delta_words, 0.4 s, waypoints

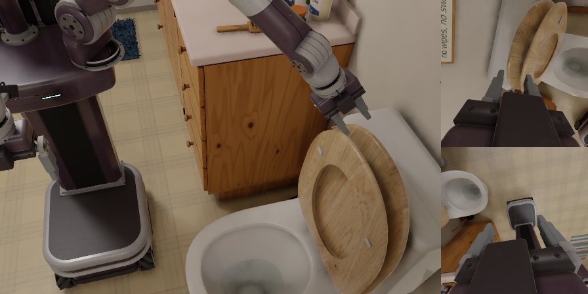R -357 585 411, 0 100 0, -97 0 -24, 94. L 302 629 598, 59 81 -1, -77 56 -31, 45. Camera 1604, 0 77 64, 100 -1 0

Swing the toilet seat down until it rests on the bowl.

R down 36 near 1 tipaway 0 L down 37
